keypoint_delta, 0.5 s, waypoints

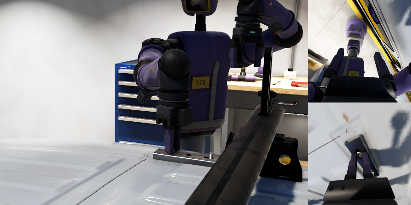R 44 263 842, 0 100 0, 65 0 76, 12. L 246 104 1082, 0 100 0, -91 0 -41, 68. Camera 1295, 0 20 98, 100 -2 0

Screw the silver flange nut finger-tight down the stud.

R500500501506500478496500518 L500500500
